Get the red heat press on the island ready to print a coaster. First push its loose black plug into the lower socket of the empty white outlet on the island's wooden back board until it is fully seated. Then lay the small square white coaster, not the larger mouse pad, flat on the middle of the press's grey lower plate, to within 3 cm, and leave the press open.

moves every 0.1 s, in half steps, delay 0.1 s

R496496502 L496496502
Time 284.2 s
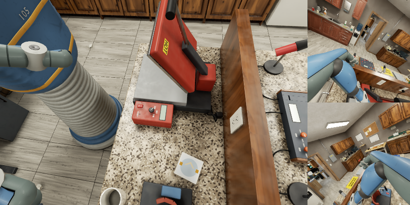C562 R463543269589546505511489401154t526483696i537667699m507668700r478668694e319531228 L537583436501554416401487491154t526517696i537333699m507332700r478331694e418506548

R496498502 L496500502
R496508502e508498503 L496508502e512518493
R496520502e508510503 L498520502e512532493
R496536502e508528503 L498536502e512548493
R498550502e508540503 L498550502e512562495
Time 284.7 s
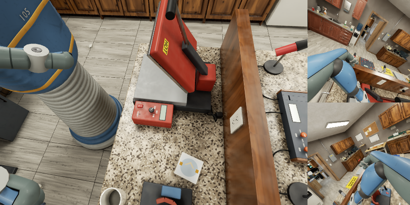C562 R463546269588546505511489401154t526483696i537667699m507668700r478668694e319534228 L537585436501555416401487491154t526517696i537333699m507332700r478331694e418508548

R498562502e508550501 L498562502e512572497
R498568502e508554501 L496568502e514576497
R496566502e506554502 L496566502e512574497
R496560502e506552502 L496562502e512572495
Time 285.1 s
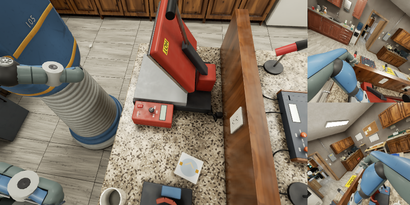C562 R464556269589546505511489401154t526483696i537667699m507668700r478668694e319543228 L537595436501555416401487491154t526517696i537333699m507332700r478331694e418518548

R496558502e506550504 L496558502e512570495
R496556502e506548504 L496558502e512570493
R496558502e506548504 L498560502e512570493
R496558502e506550504 L498560502e512570493
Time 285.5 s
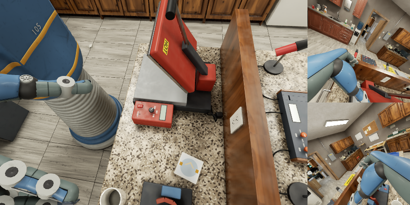C562 R463565269589546505511489401154t526483696i537667699m507668700r478668694e319552228 L537605436501554416401487491154t526517696i537333699m507332700r478331694e419527548

R496556502e506550504 L498558502e510568493
R498560502e508552501 L496560502e510570493
R498560502e508552503 L496558502e510570493
R498562502e508552501 L496562502e510572493
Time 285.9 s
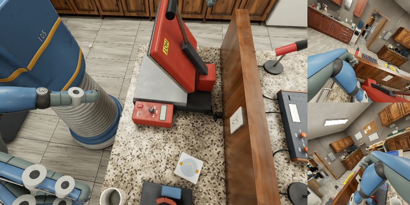C562 R464574269589546505511489401154t526483696i537667699m507668700r478668694e319562228 L537614436501554416401487491154t526517696i537333699m507332700r478331694e419537548

R496560502e506552502 L498562502e510572493
R496560502e506552502 L498562502e512572495
R496554502e506548502 L498556502e510568495
R496554502e506548502 L496554502e510566495
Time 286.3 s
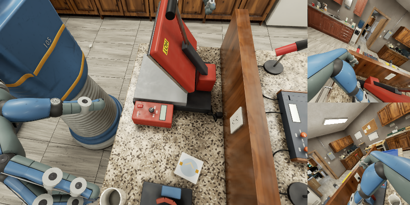C562 R463584269589546505511489401154t526483696i537667699m507668700r478668694e319571228 L537624436500555416401487491154t526517696i537333699m507332700r478331694e419546548

R496550502e506546504 L498550502e508562494
R496546502e506544504 L496546502e505560492
R498534500e506534504 L498536502e505550492
R498520500
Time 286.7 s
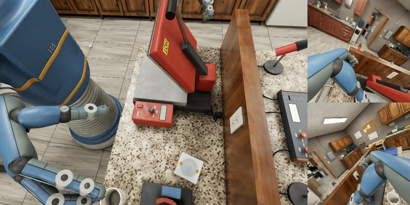C562 R463592269589546505511489401154t526483696i537667699m507668700r478668694e319579228 L537631436501554416401487491154t526517696i537333699m507332700r478331694e418554548

hold
hold
hold
hold
hold
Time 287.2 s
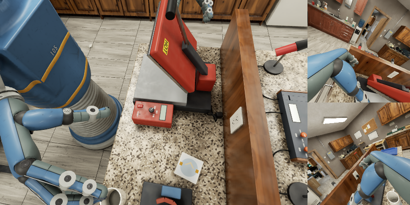C562 R463593269589546505511489401154t526483696i537667699m507668700r478668694e319581228 L537632436501554416401487491154t526517696i537333699m507332700r478331694e418556548

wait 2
Ri499500500m500494500r500499500 L496498502
Ri496500500m500463495r500476502
Ri492500499m501420467r500432487
Ri491500499m503421438r503405443
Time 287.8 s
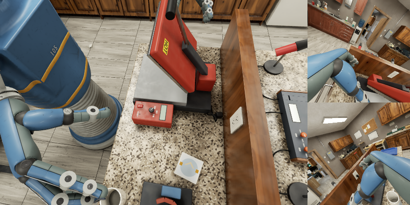C562 R463593269589546505511489401144t526483696i534667698m507639696r478650695e319581228 L537633436501554416401487491154t526517696i537333699m507332700r478331694e418556548

Rm504453435r504430418
Rm502484463r503473434
Rr501500475
Rm500498492r500501492
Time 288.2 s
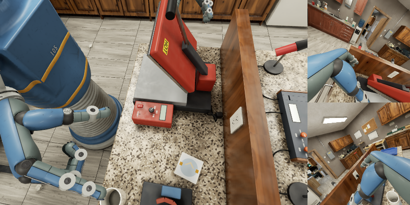C562 R463593269589546505511489401112t526482696i527667697m510572628r481564615e319581228 L537633436501554416401487491154t526517696i537333699m507332700r478331694e418556548

hold
hold
hold
hold
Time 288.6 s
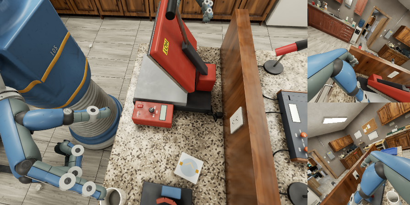C562 R463593269589546505511489401111t526482696i527667697m510570620r481565607e319581228 L537633436501554416401487491154t526517696i537333699m507332700r478331694e418556548

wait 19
R517514511488492497500t500506502i500486502e518512497
R537530520476482494500t500511502i500481502e524534493
R556548529465474490500t500511501i500484501e529548490
R566554532461470486500t500512500i500488500
R568558534459468485500t500510500i500488500
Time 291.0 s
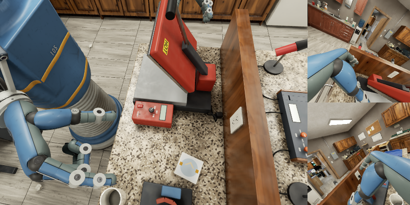C562 R469597271589545507519477404088t527494698i527647700m510570620r481565607e322586227 L537633436501554416401487491154t526517696i537333699m507332700r478331694e418556547

R568558536459466485500t500511500i500488500
R568560536459466485500t500511500i500488500
R571560538459464487500t500511500i500488500
R571562538457464487500t500510500i500488500
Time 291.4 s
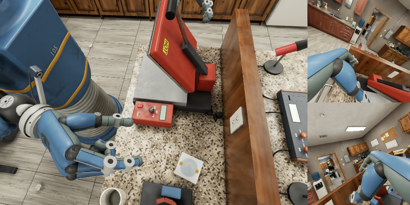C562 R480606276591540512531456416066t527509698i527630700m510570620r481565607e326590227 L537633435501555416401487491154t526517696i537333699m507332700r478331694e418556547

R573562538457464487500t500510500i500495500e559478508
R570562536457466487500t500510500i500495500
R570564536457466487500t500510500i500496500
R570562536457466489500t500510500
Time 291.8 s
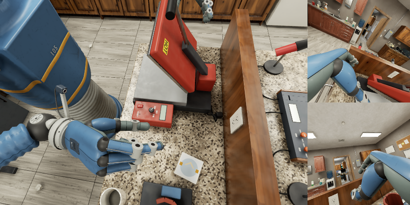C562 R491613281591537519539438432051t527520698i527623700m510570620r481565607e331588227 L537633436501555416401487491154t526517696i537333699m507332700r478331694e418556547

R570562536457466489500t500507499i501490499m500500498r500500498
R570560536457466489500t500501500i500499500m501500500r500500499
R570558536457466491500t500506499i500495499m501500500
R568556536455466491500t500501500i499503500m500500501r500500501
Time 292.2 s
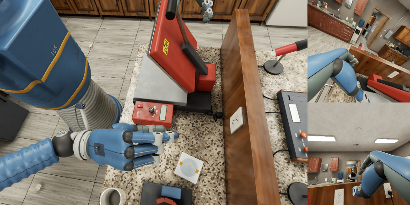C562 R503624286589536527545421458039t527529698i527616699m511570619r481565606e345585230 L537633436501555416401487491154t526517696i537333699m507332700r478331694e418556547

R568554534455466491500
R566552532455466493500
R564550530455468493500
R562548528456468495500
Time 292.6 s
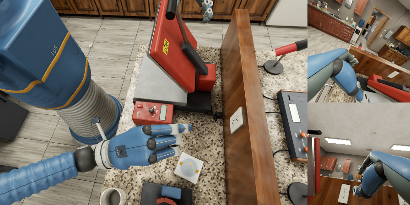C562 R513632291586539534546412485038t527531698i527618699m511570619r481565606e357584233 L537633436501555416401487491154t526517696i537333699m507332700r478331694e418556548

R562544526454468495500
R560542526454470495500
R560540524454470497500
R556538525454472497500
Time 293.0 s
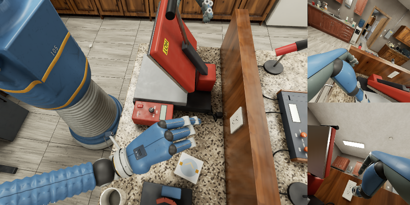C562 R523639295581545538543411514038t527531698i527618699m511570619r481565606e371581240 L537633436501555416401487491154t526517696i537333699m507332700r478331694e418556548

R554532523452472499500
R552532523452472499500
R549528521452472499500
R547526519452472501500
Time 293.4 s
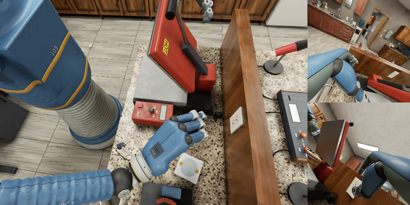C562 R530645298576552539538416539038t527531698i527618699m511570619r481565607e381577246 L537633436501555416401487491154t526517696i537333699m507332700r478331694e418556548

R547524519452474501500
R545522517450474501500e589486585
R543522517450476501500
R541520517450476501500
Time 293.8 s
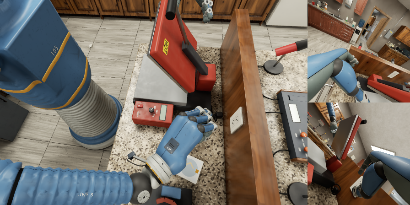C562 R538650301570562536528430566038t527531698i527618699m511570619r481565607e396572260 L537633436501554416401487491154t526517696i537333699m507332700r478331694e418555548

R539522518450476503500
R539522520450476503500
R541522521450476503500
R544526525450476503500
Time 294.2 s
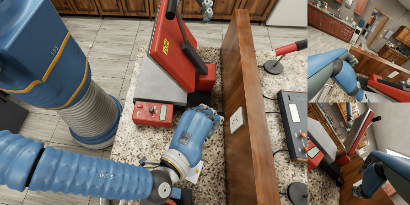C562 R544655303565571528519450585038t527531698i527618699m511570619r481565607e407571273 L537633436501554416401487491154t526517696i537333699m507332700r478331694e417555548

R548530531450476503500
R553540545450476503500
R558550558450478503500
R559558574460482505500
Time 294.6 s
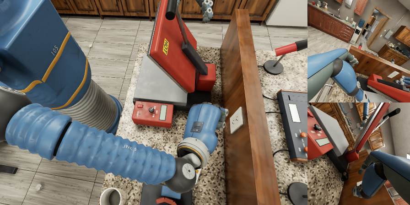C562 R552660307560578518507473596038t527531698i527618699m511570619r481565607e419575289 L537633436501554416401487491154t526517696i537333699m507332700r478331694e417555548

R555562585470490504500
R547556581482496503500
R534546570490500501500
R519530545
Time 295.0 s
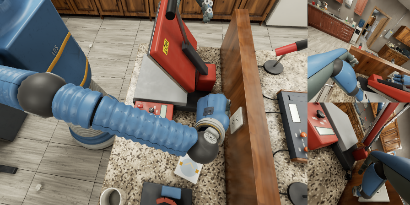C562 R561670318556582509500489599038t527531698i527618699m511570619r481565607e427587303 L537633436501554416401487491154t526517696i537333699m507332700r478331694e417555548

R506514526
hold
hold
hold
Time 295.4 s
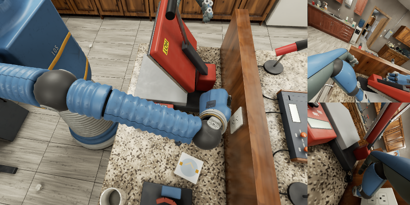C562 R563673323557582507501491600038t527531698i527618699m511570619r481565607e428588305 L537633436501554416401487491154t526517696i537333699m507332700r478331694e417555548

R492496499500500500500
hold
hold
hold
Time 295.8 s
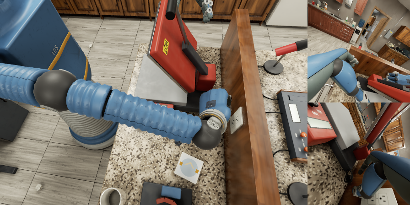C562 R563673323556582507501491600038t527531698i527618699m511570619r481565607e429589306 L537633436501554416401487491154t526517696i537333699m507332700r478331694e417555548

R497516508496500498500
R501534518492502497500
R506552528490502497500e511554523
R506560530490502495500
R506554526492502495500
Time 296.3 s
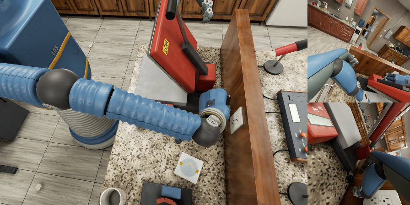C562 R564678325557582504501494600038t527531698i527618699m511570619r481565607e429590308 L537633436501554416401487491154t526517696i537333699m507332700r478331694e417555548

R501548518
R499540514496500496500
R497530508
R496518504
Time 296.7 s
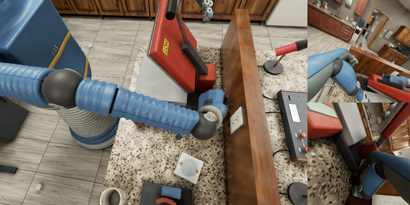C562 R566686328559581501502498600038t527531698i527618699m511570619r481565607e430593309 L537633436501554416401487491154t526517696i537333699m507332700r478331694e417555548

R494508502
hold
Rt499506500i500497500
hold
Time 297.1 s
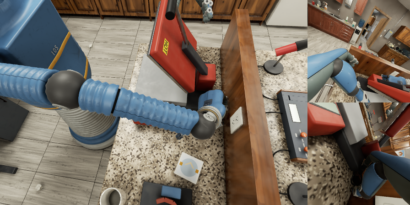C562 R566687329559581501502498600038t527531698i527618699m511570619r481565607e431595310 L537633436501554416401487491154t526517696i537333699m507332700r478331694e417555548

Rt500506500i501496500
Rt500506500
Ri500497500
Rt500504500i500497500
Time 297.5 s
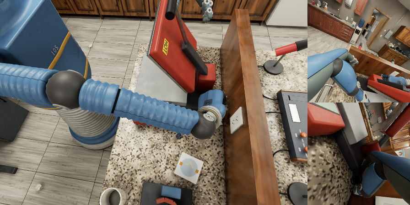C562 R566687329559581501502497600029t526538698i527615699m511570619r481565607e431595310 L537633436501554416401487491154t526517696i537333699m507332700r478331694e417555548

Rt500504500i500497500
Ri500496500
Rt500503500
Rt501503500i500501500
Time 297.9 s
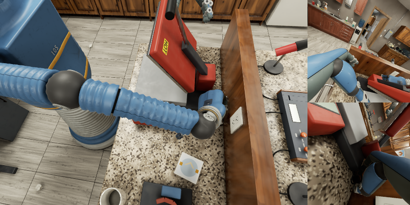C562 R566687329559581501502498600024t526542698i527614700m511570619r481565607e431595310 L537633436501554416401487491154t526517696i537333699m507332700r478331694e417555548

Rt501503500
Rt501503500
Rt501503500
Rt500503500
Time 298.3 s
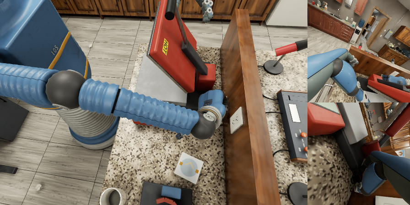C562 R566687329559581501502498600021t526545698i527614700m511570619r481565607e431595310 L537633436501554416401487491154t526517696i537333699m507332700r478331694e417555548

Rt500503500
Rt500503500
Rt501503500
Rt501500500i500499500
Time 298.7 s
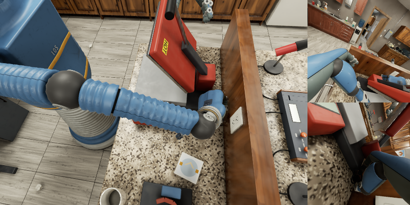C562 R566687329559581501502498600019t526548698i527614700m511570619r481565607e431595310 L537633436501554416401487491154t526517696i537333699m507332700r478331694e417555548

Rt501504498i501494499m500500497r500500497
Rt501510497i501488498m500499495r500500495
Rt502513497i502486498m500499495r500500495
Rt501510498m500500495r500500495
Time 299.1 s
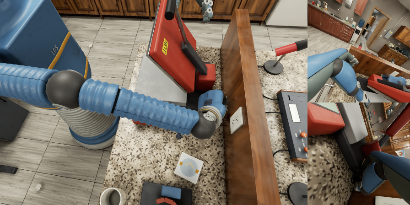C562 R566687329559581501502498600008t526554696i528606698m511569615r481565603e431595310 L537633436501554416401487491154t526517696i537333699m507332700r478331694e417555548

Rt501508499i501493499m500500495r500500495
Rt501509498i501492498m500500495r500501495
R490496499t501510498m500500495r500501496
R488486495502500500500i501491498m500500495r500501496
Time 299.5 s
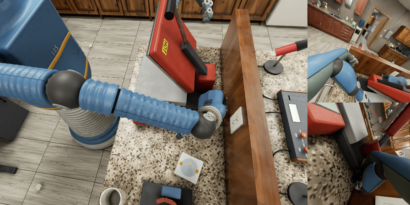C562 R566687329559581501502498600006t527555696i528604698m511569609r481566596e431595310 L537633436501554416401487491154t526517696i537333699m507332700r478331694e417555548

R483472491m500500495r500501496
R475450480506502502500t501510497m500501496
R468434466510502503500t500506499i500495500r500502497
R461428456514502503500t500504499i500497500m500502498
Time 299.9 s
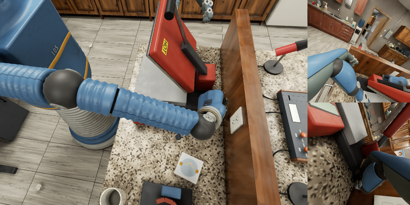C562 R565684327559581502502497600006t527556697i528604699m511570603r481567592e429589307 L537633436500554416401487491154t526517696i537333699m507332700r478331694e417555548

R459436452516502505500t500506499i501494499r500502499
R468454462514502503500t500509498i501491498
R479472477t501510498i502490498
Rt501511497i502489498
